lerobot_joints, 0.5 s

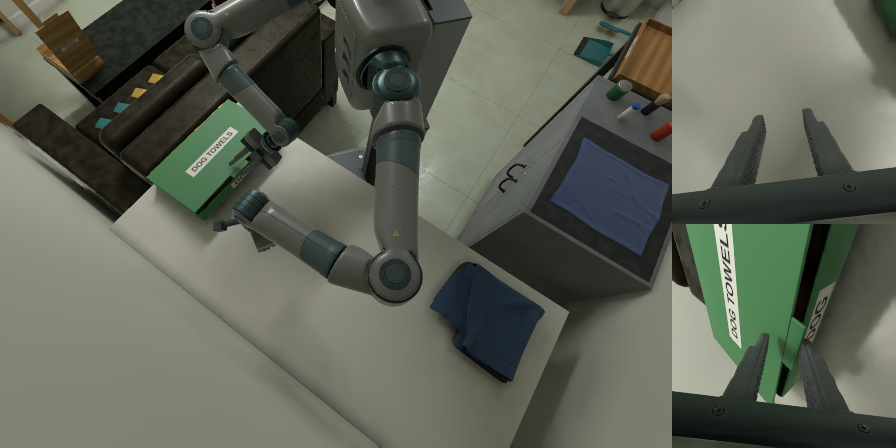R joints 81 -8 -118 111 -141 102 78, 521 91 100, 71 -12 -70, -50 61 -61, 37. L joints 87 76 -94 124 -97 78 -121, 479 405 188, 9 -6 -99, 17 -98 7, 46. Torso joints 779. Base. Camera 366 726 1112, -11 -32 -94, -97 26 3
{"right_j1.pos": 81.5, "right_j2.pos": -7.7, "right_j3.pos": -118.3, "right_j4.pos": 110.9, "right_j5.pos": -140.8, "right_j6.pos": 101.7, "right_j7.pos": 78.2, "right_grip.pos": 29, "left_j1.pos": 86.8, "left_j2.pos": 75.9, "left_j3.pos": -94.3, "left_j4.pos": 124.5, "left_j5.pos": -97.0, "left_j6.pos": 78.4, "left_j7.pos": -121.0, "left_grip.pos": 36, "t1.pos": 778.5, "forward.pos": 0.0, "left.pos": 0.0, "turn_left.pos": 0.0}

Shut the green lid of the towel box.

{"right_j1.pos": 78.8, "right_j2.pos": -9.7, "right_j3.pos": -121.6, "right_j4.pos": 107.6, "right_j5.pos": -143.1, "right_j6.pos": 102.3, "right_j7.pos": 78.6, "right_grip.pos": 29, "left_j1.pos": 86.8, "left_j2.pos": 75.9, "left_j3.pos": -94.3, "left_j4.pos": 124.5, "left_j5.pos": -97.0, "left_j6.pos": 78.3, "left_j7.pos": -121.0, "left_grip.pos": 36, "t1.pos": 778.6, "forward.pos": 0.0, "left.pos": -0.1, "turn_left.pos": 0.0}
